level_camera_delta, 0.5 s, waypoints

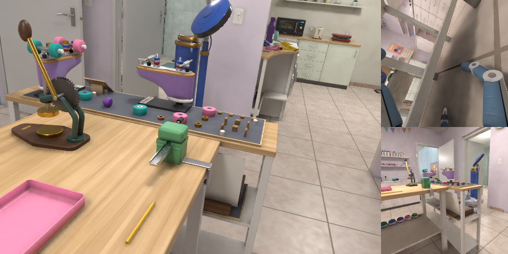R -374 1185 1450, -85 10 -51, 13 99 -3, 142, tips 0 -109 127, 39 22 146, -96 55 128. Base. Camera 1246, 4 39 92, 100 -10 0

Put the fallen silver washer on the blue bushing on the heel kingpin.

R499501495500500500500t500499499i500500500m500500500 B500500500
